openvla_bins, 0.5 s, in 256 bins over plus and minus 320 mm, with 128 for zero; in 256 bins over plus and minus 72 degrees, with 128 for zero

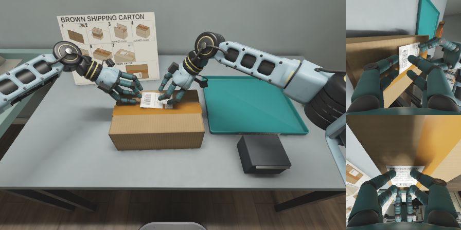R -25 -71 575, -57 52 63, 3 78 -62, 27, tips 19 -22 131, 19 21 131, -19 22 131, -19 -22 131. L -129 -73 568, 74 39 54, 67 -47 -57, 16, tips 19 16 131, 19 -16 131, -19 -17 131, -19 15 131. Base. Head 0 52. Camera 550, 0 -62 -79

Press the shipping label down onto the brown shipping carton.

126 125 126 128 128 128 73 128 128 128 128 128 128 128 128 128 128 128 128 125 128 128 128 125 131 36 128 128 128 128 128 128 128 128 128 128 128 128 128 128 128 128 128
